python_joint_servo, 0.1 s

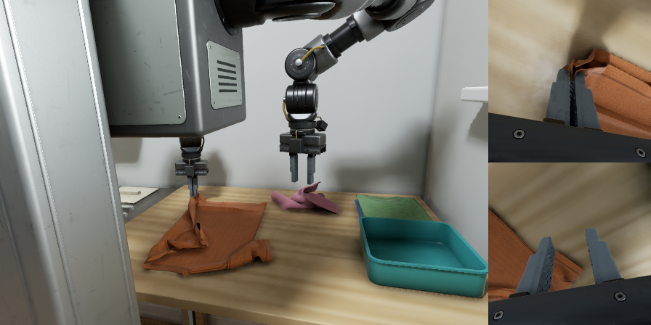R joints 99 32 -125 120 -60 -7 14, 430 -240 163, -1 -1 -100, -34 -94 1, 34. L joints 81 10 -121 65 -59 5 -17, 579 165 46, -1 3 -100, 24 -97 -3, 3. Torso joints 845. Base. Camera -300 -298 388, 93 28 -24, 28 -96 -5
right.servo_j([1.736, 0.553, -2.180, 2.096, -1.052, -0.123, 0.244])
right.gripper.move(0.034)
left.servo_j([1.415, 0.170, -2.112, 1.129, -1.024, 0.083, -0.304])
left.gripper.move(0.003)
torso.move(0.845)
base.move(0.000, 0.000, 0.000)

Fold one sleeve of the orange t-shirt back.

right.servo_j([1.735, 0.554, -2.181, 2.096, -1.051, -0.123, 0.243])
left.servo_j([1.424, 0.124, -2.132, 1.089, -1.043, 0.105, -0.344])
left.gripper.move(0.005)
